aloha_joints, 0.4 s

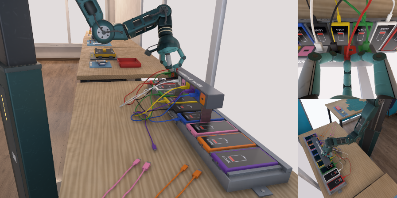R joints 30 20 94 -36 -111 -67, 441 -276 174, 32 -18 -93, 84 51 19, 8, tips 0 -17 136, 15 9 136, -2 1 129. Torso joints 823. Base. Camera -324 -898 412, 65 67 -36, 73 -69 4
[0.522, 0.341, 1.644, -0.627, -1.934, -1.171, 0.05, 0.000, -0.017, 0.136, 0.015, 0.009, 0.136, -0.002, 0.001, 0.129, 0.823, 0.000, 0.000, 0.000]

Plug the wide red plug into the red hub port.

[0.524, 0.340, 1.612, -0.617, -1.913, -1.157, 0.00, 0.000, -0.010, 0.132, 0.006, 0.004, 0.130, 0.001, -0.001, 0.131, 0.823, 0.000, 0.000, -0.001]
